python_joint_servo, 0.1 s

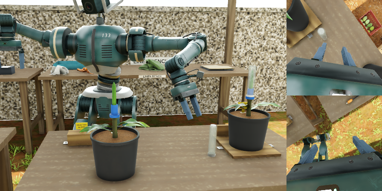R joints -3 109 18 124 -67 91 -143, 325 -354 315, 0 0 -100, 0 -100 0, 110. L joints 103 73 -115 96 -117 72 -94, 492 511 169, 26 40 -88, 82 -57 -1, 48. Torso joints 372. Base. Camera 1563 491 493, -96 -16 -23, -16 99 0
right.servo_j([-0.056, 1.896, 0.305, 2.157, -1.166, 1.586, -2.493])
right.gripper.move(0.110)
left.servo_j([1.789, 1.266, -2.015, 1.669, -2.040, 1.262, -1.648])
left.gripper.move(0.048)
torso.move(0.372)
base.move(0.000, 0.000, 0.000)

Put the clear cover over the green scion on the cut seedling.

left.servo_j([1.765, 1.327, -2.008, 1.605, -2.011, 1.242, -1.674])
